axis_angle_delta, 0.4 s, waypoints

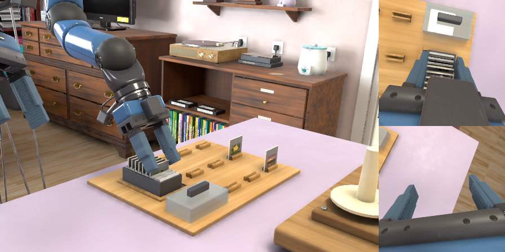R 586 -229 207, 59 2 -81, 44 -85 30, 94. L 614 43 69, 58 -4 -81, -8 -100 0, 49. Camera 1096 -548 378, -56 78 -30, 81 59 4

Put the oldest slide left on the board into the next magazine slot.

right position: 0.0 0.1 0.0
left position: 0.0 0.0 0.0; gripper: 6.4
